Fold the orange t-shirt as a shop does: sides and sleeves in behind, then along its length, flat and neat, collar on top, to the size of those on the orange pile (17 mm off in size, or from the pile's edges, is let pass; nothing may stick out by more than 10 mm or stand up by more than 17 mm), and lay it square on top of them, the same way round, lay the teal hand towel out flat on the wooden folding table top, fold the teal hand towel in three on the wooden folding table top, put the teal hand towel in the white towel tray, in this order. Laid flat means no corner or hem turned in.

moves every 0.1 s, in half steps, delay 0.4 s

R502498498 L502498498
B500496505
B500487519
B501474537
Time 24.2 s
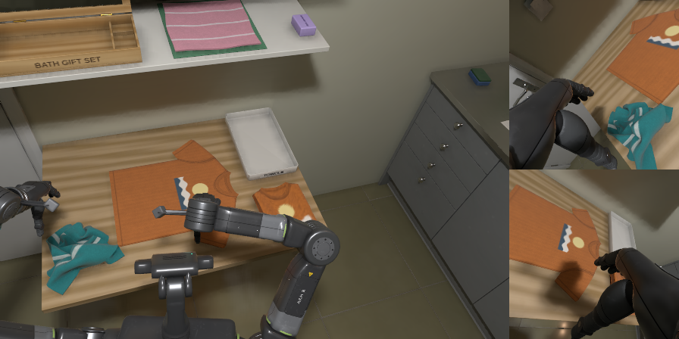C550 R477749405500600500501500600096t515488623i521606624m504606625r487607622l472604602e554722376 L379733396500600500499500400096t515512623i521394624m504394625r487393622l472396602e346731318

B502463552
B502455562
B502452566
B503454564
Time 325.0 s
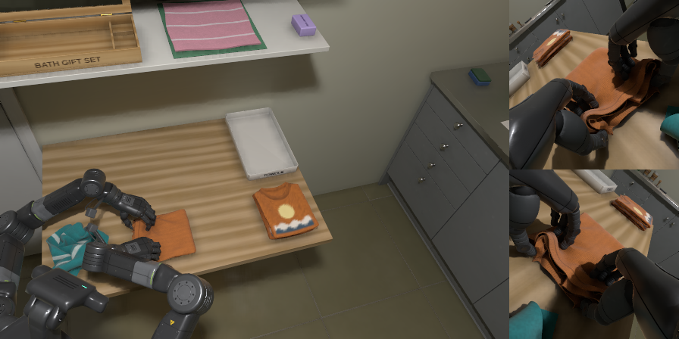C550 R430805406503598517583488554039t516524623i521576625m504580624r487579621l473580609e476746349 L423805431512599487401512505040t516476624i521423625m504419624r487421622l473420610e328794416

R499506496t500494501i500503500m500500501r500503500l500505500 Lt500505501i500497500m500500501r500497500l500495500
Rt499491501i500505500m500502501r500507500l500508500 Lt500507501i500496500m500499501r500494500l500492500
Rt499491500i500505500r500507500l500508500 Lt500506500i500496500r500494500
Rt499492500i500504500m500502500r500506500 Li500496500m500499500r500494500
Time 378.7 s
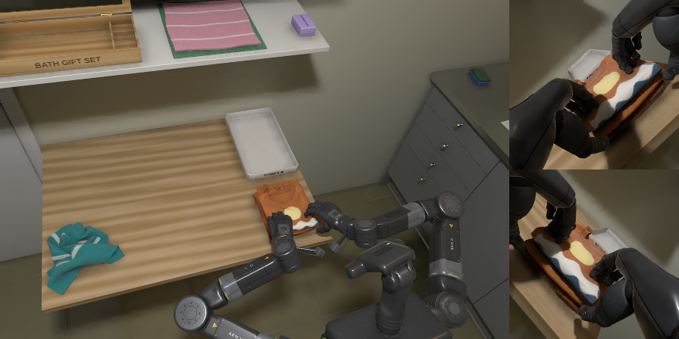C550 R572794438476593529441463571047t515516625i521577626m504577626r487578622l472580610e673759434 L544794427499593537502537407046t514484624i521422625m504422626r487422622l472420609e478780349

Rt500503500m500498500r500498500l500496500 Lt500498500i500504500m500504500r500502500l501502500
Rt501509498i500494499m500497499r500497500l500496500 Lt500497500i500502500m500502500r500503500l501503500
Rt501515497i499492499m500496499r500496500 Lt500502501r501500500l500499500
Rt501514497i499492499m500495499l501497500 Lt500499500i500504500m500504500r500502500l500502500
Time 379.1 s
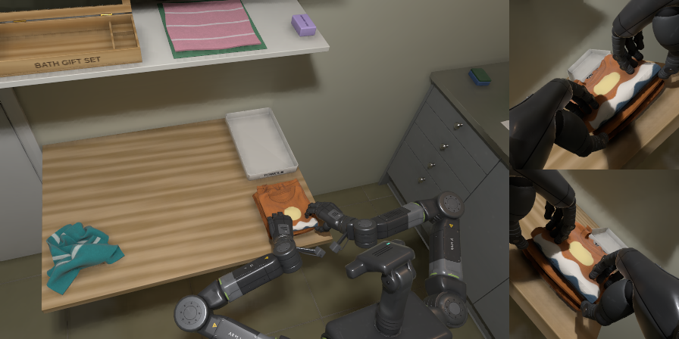C550 R572794438476593529441463571037t515523624i521574625m504576625r487572622l472575610e673759434 L544794427499593537502537407040t515480624i521424625m504425625r487426622l472424609e478780349

Rt500510498i500494499m500495500r500497500l501497500 Lt500499500
Rt500505499i500496499m500496500r500496500l500496500 Lr500502500
Rt500499501i500498500r500496500l500496500 Lt500495500i500501500m500500499r500504500l500504500
Rt500502500i500496500m500497500r500496500 Lt500499500i500501500m500502500r500503500l500502500
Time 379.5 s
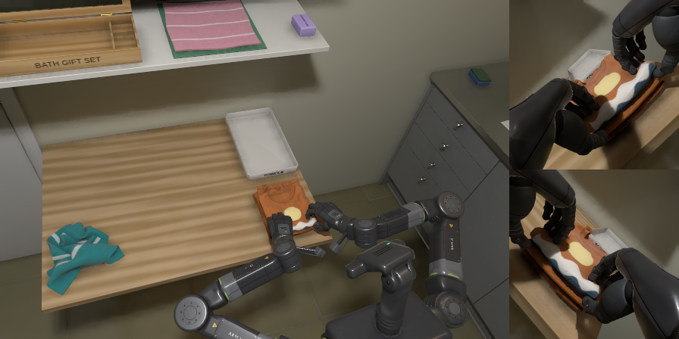C550 R572794438476593529441463571027t516529623i521569625m504572625r487569622l472571610e673759434 L544794427499593537502537407034t515476624i521427625m504427625r487429622l473427609e478780349

Rt500501500i500497500l500497499 Lt500499500m500501500r500504500l500504500
Rt499500500i500498500r500497500 Lt500494499i500505500m500503500r500503500l500504500
Rt499498501i500499500l500497500 Lt500499500i500504500m500503500r501500500l500501500
Rt499496501i500500501r500498500 Lt500496499i500502499m500502499r500502500l500502500
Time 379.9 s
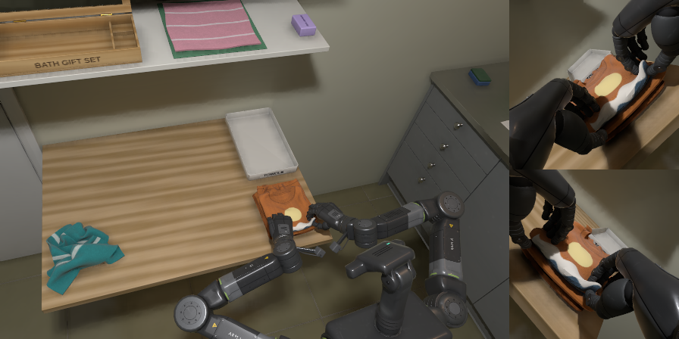C550 R572794438476593529441463571010t516540621i521563624m504567624r487565621l472567610e673759434 L544794427499593537502537407030t515475624i521430625m504431625r487431622l473429609e478780349

Lt500502501i500501500m500501500r500499500l500498500
Rt500502500i500498500m500498500r500499500 Lt500501500r500504500l500503500
Rt500504499i500497499 Lt500496499i500504500m500501500
Rr500499500l500499500 Lt500498500i500504500m500504500r500501500l500501500
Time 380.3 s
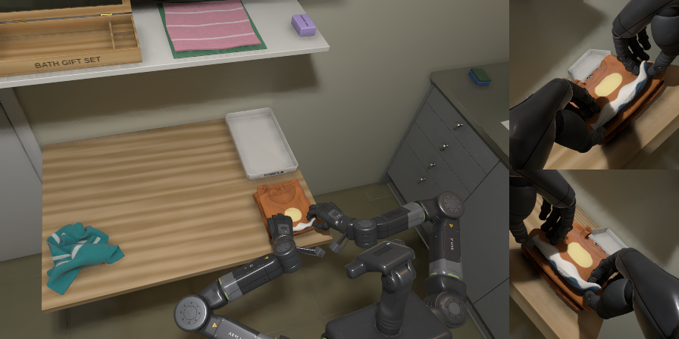C550 R572794438476593529441463571011t516537622i521562625m504565625r487560621l472562609e673759434 L544794427499593537502537407022t515470624i521433625m504433625r488435622l472433609e478780349

Rt500501500r500499500 Lt500497500i500502500m500501500r500501500l500501500
Rt500499501i500499500r500499500l500499500 Lt501492498i500505498m500502499r500502500l500502500
Rt500498501i500501500 Lt501484495i499509497m500504498r500503500l500503500
Rt500503499i500498499m500498499r500499500l500499500
Rt501510497i500494498m500496499
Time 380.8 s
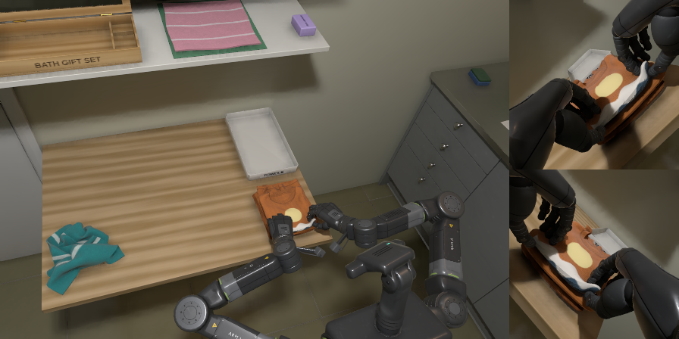C550 R572794438476593529441463571010t516538622i521561625m504563625r487559621l472561609e673759434 L544794427499593537502537407019t515468623i521435625m504435625r488438622l472436609e478780349

Rt501513496i500492498m500495499 Li500505499m500503500r500501500l500501500
Rt501511496
Rr500499500l500499500 Lr500502500l500501500
Rt501510496i499492498m500496499 Lt501494498i500506498m500503499l500502500
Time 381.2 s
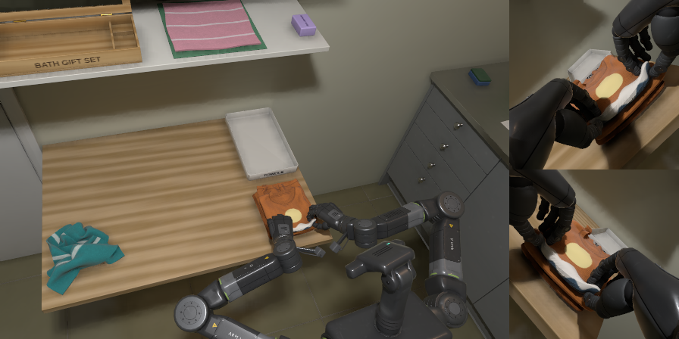C550 R572794438476593529441463571011t516536623i521561625m504563625r487558621l472560609e673759434 L544794427499593537502537407003t516457621i520440624m504438624r488440622l472438609e478780349

Rr500499500 Lr500502499
Rr500499500l500499500 Lm500503499
Rt501510496r500499500
Rm500496498 Lm500503499r500501500
Ri500492497r500499500
Rt501511496
Rm500496499
hold
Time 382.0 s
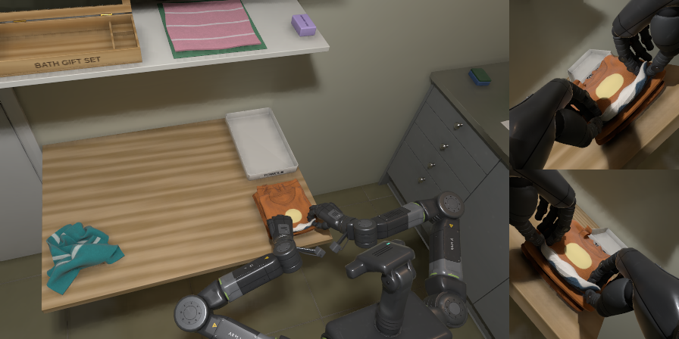C550 R572794438476593529441462571004t516541622i521559625m504561625r487556621l472558609e673759434 L544794427499593537502537407002t516457621i521441624m504440624r488443622l472441609e478780349

hold
R502496498t501510496l500499500 L502496498
R501494496500498498500 L502494498
R503490493t501511496 L503492495
R503490493 L503492493500502500500
R505492493 L504492491
R504494491 L504494491
R504496491 L504496491
R504498489 L504498491t500494498
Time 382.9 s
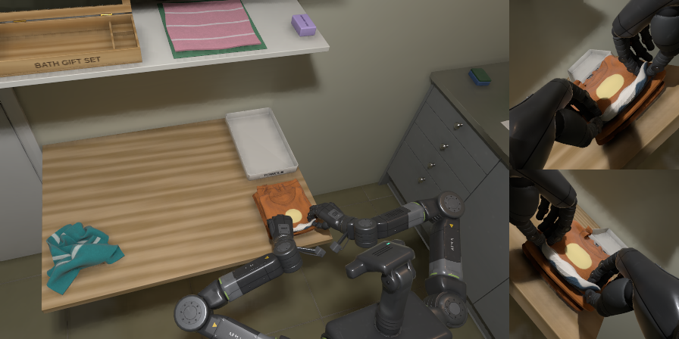C550 R572794438477593529440463571004t516541622i521559625m504560625r487555621l472557609e673759434 L544794427499593537502537407001t516457621i521441624m504440624r488443622l472441609e478779349

R504498489 L504498489
R504498489 L504498489e497494497
R506498489 L503498487t500493498i500507499r500501500l500501500
R506498489 L506498489m500502500
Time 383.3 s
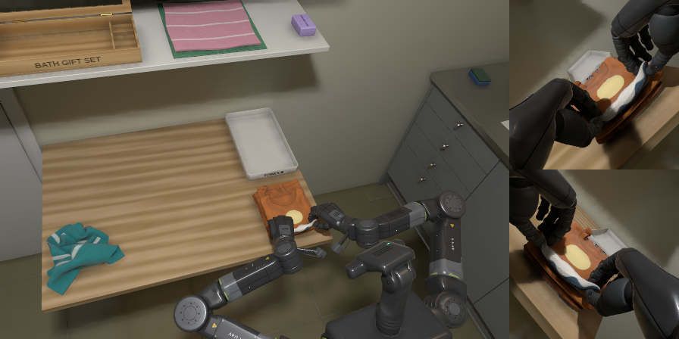C550 R573793436477593529440463571004t516541622i521559625m504560625r487555621l472557609e673758434 L545793426499593537501537407001t516457621i521441624m504440624r488443622l472441609e478779349

R506496489 L506496489m500503499
R504498489 L506496489t501492497i499508497m500504499r500502500l501502500
R504498489 L504498489
R504498491 L502498491
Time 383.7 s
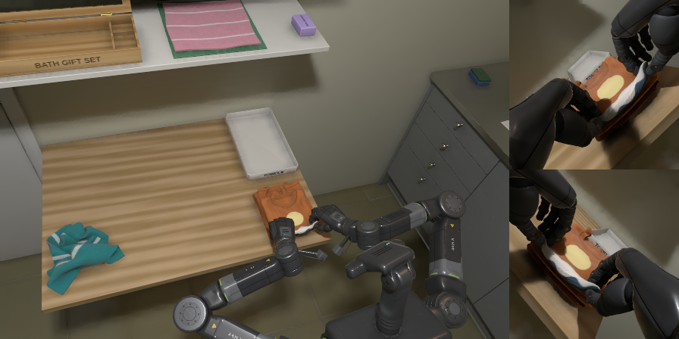C550 R573793434477593529440463571004t516541622i521559625m504560625r487555621l472557609e673758434 L545793424499593537501537407001t516456621i521441624m504440624r488443622l472441609e477778348

hold
L503498497
hold
hold
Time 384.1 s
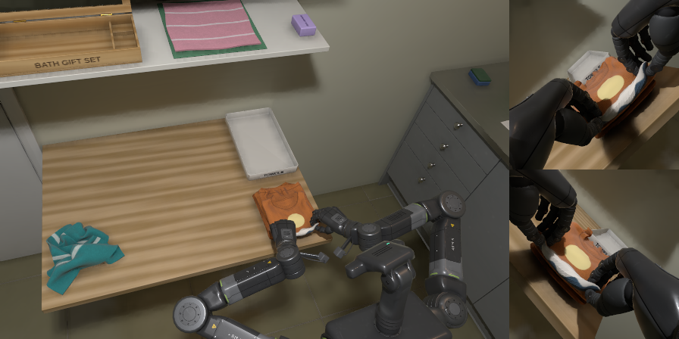C550 R574793433477593529440463571004t516541622i521559625m504560625r487555621l472557609e673758434 L546793422499593537501537407000t516457622i521441625m504442624r488445622l473443609e477778348

hold
Rt501509497 L500498498t501493498i500507498
Rt500502499i500497499m500498499r500503500l500504500 Lt499500500i500503499m501500500r500497500l499496500
Rt499492501i500502500m500502500r500508500l500507500 Lt499510502i500497500m500496501r500492500l500492500
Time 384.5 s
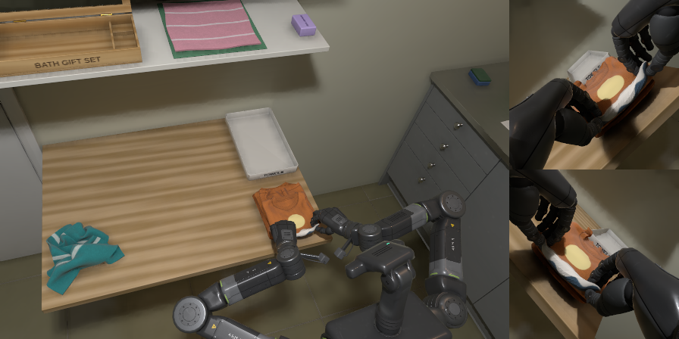C550 R574793432477593529440463571004t516541622i521559625m504560625r487555621l472557609e673758434 L546793422499593537501537407000t516457622i521441625m504442624r488445622l473444609e477778348

Rt499491501i500503500l500507500 Lt499511502r500493500l500494500
R500498500500502502500t499487501i500507500m500506500r500508500l500508500 Lt499515502i500492501m500493501r500492500l501493500
Rt500493501i500504500m500503500r500503500l500504500 L500496500t500506501i500497501m500497501r500497500l500497500
R500498500t500493500i500506500m500506500r500506500l500506500 Lt500507500i500494500m500494500r500494500l500493500
R500496500t500498500i500503500m500503500r500503500l500503500 Lt500501500i500499500m500498500r500498500l500498500
R500494500498500498500t500495500i500505500m500506500r500506500l500506500 L500494500498500498500t500506500i500494500m500494500r500493500l500493500
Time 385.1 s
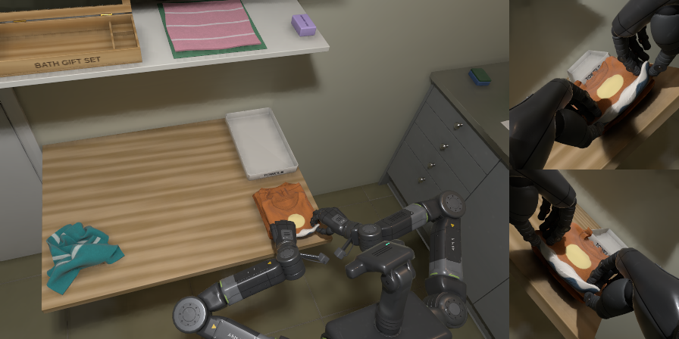C550 R574793432477593529440463571012t515535623i521561625m504562625r487562621l472563609e673758434 L546793422499593537501537407010t515464624i521439625m504439625r488439622l473437609e477778348

R500492500496500499500t500497500m500503500r500503500l500503500 L500492502495500497500t500502500i500498500m500498500r500498500l500498500
R500490502493500497500t500495500i500505500m500505500r500505500l500505500 L500490502493500497500t500506500i500494500m500494500r500494500l500494500
R501486504493500497500m500503500 L500488502493500497500t500501500i500499500m500499500r500499500l500499500
R499482504491500498500t500496500i500504500m500504500r500504500l501504500 L501484504491500498500t500505500i500495500m500495500r500495500l500495500
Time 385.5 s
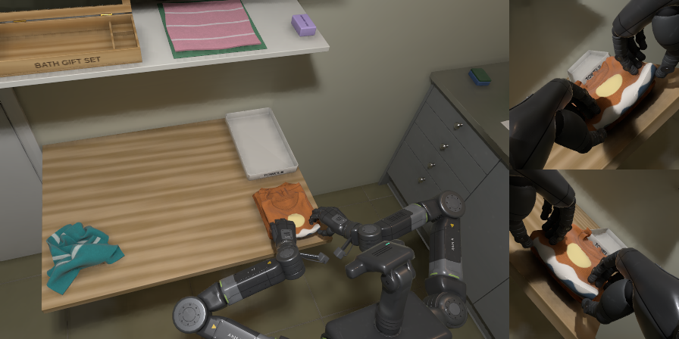C550 R574793432476593529441463571027t515526624i521568625m504568625r487568621l472570609e673758434 L546793422499593537501537407025t515473624i521433625m504433625r488433622l473431610e477778348

R499478504489500496500e503484495 L499478506489500496500
R496472511487500495500m500501500e499480494 L496470511487500497500
R495464515485500495500 L493462516485500495500
R493460522485500495500 L493462522484500493500
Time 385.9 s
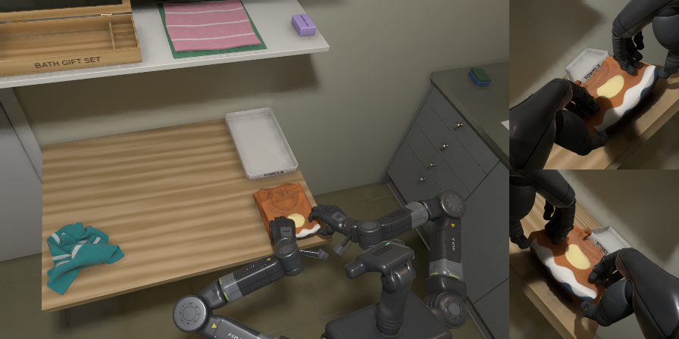C550 R574792433478594526440466573036t515522624i521572625m504572625r487573621l472575609e673757434 L546792422501594534502534406033t515477624i521429626m504429625r487428622l473426610e478777348

R492460528483500496500 L492460528484500493500
R490466531485500495500 L490466531485500495500
R490474531487500495500i500501500 L488474531487500495500r500501500
R489482533489500496500t501504500i500498500m500499500 L489484533489500496500
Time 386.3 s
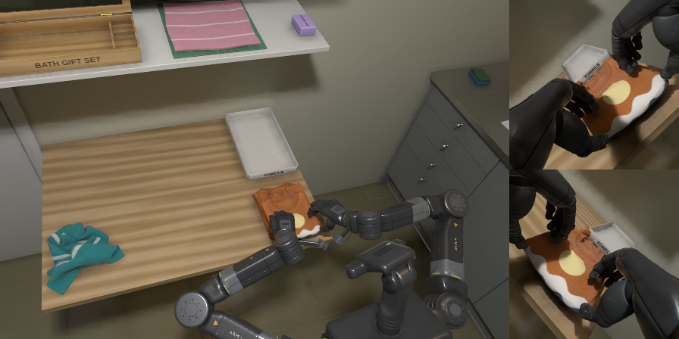C550 R573787435481597517439475575042t515519624i521575625m504575625r487576621l473577609e673753433 L545787424503597525503525403041t515481624i521425626m504425625r487424622l473423610e479773351

R487488536491500498500t500501500i500499500r500499500l500499500 L487488536493500497500i500501500m500501500l500501500
R486492538493500497500t500504500i500498500 L486490538493498497500t500499500
R486492540495500497500t500499500 L486492540493498497500
R485492542493500497500 L487492542493500497500
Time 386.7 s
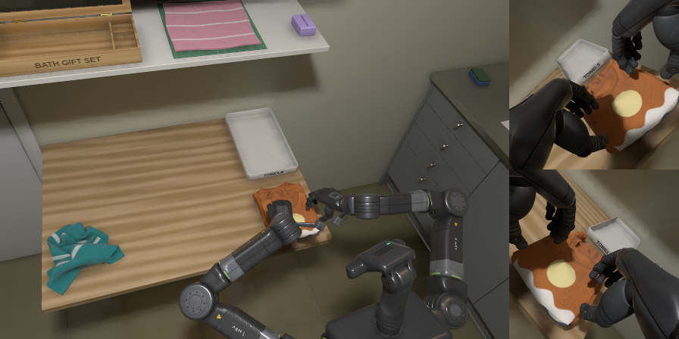C550 R571781440484599507439485577042t515519624i521576625m504575625r487576621l473577609e671751433 L543781430508599515504515401041t515481624i521425626m504425625r487424622l473423610e482769356

R485494544494500499500i500501500r500499500 L485494542496500499500i500501500r500501500
R485494544494500499500i500500501 L485494542496500499500e514492519
R487494542496500499500i500501500l500499500 L485496542496500499500t500499500
R486494540496500499500t500504500i500498500m500499500 L485494542495500497500m500501500
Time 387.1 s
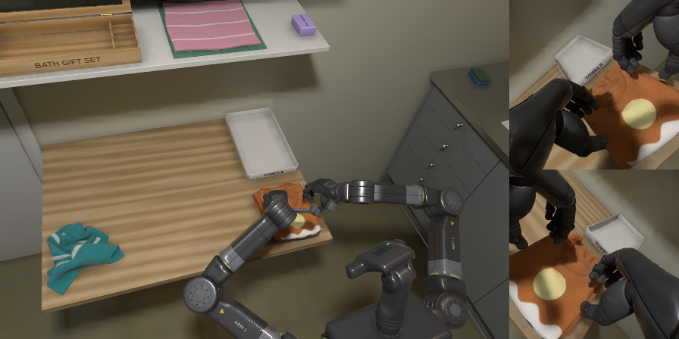C550 R568779447487599501438491578037t515522624i521574625m504574625r487575621l473577609e668751433 L540779437510599509504509401040t515481624i521426625m504426625r487425622l473423610e484768360

R488496539496500499500t500501500i500499500 L486496540496500499500
R488498537498500498500t500503500i500497500 L487496536496500499500
R490498531498500498500t500498500i499500500 L490498531
R494498518i500501500 L494498518
